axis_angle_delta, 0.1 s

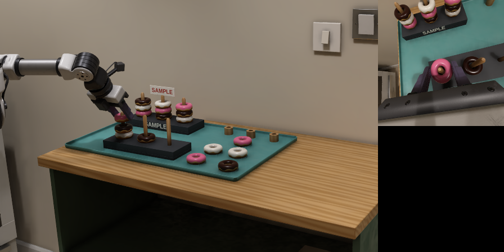R 713 119 104, 59 18 -79, 29 -96 -1, 48. Camera -260 -1463 624, 59 76 -29, 78 -62 -5

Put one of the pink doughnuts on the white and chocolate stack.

position: -0.1 0.1 -1.3; gripper: 4.7
